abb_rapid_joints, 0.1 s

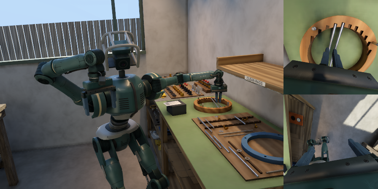R joints -14 133 38 94 -47 101 -152, 383 -323 315, 0 0 -100, 0 -100 0, 110. L joints 105 109 -93 78 -96 99 -70, 217 697 59, 1 0 -100, -63 -78 0, 12. Torso joints 318. Base. Camera 1203 -693 623, -78 55 -28, 59 80 -7
T_ROB_R: MoveAbsJ [-14.3,132.8,37.7,94.0,-46.7,101.2,-151.6], vmax, fine, tool0;
T_ROB_R: g_MoveTo 110.0;
T_ROB_L: MoveAbsJ [104.6,108.9,-93.3,78.4,-96.3,98.9,-69.8], vmax, fine, tool0;
T_ROB_L: g_MoveTo 12.0;
Set_torso [317.6];
Set_base [0.0,0.0,0.0];

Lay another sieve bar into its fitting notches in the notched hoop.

T_ROB_R: MoveAbsJ [-14.3,132.8,37.7,93.9,-46.7,101.2,-151.7], vmax, fine, tool0;
T_ROB_L: MoveAbsJ [105.2,108.5,-94.6,87.2,-94.9,99.2,-59.5], vmax, fine, tool0;
Set_base [0.2,-0.1,0.0];
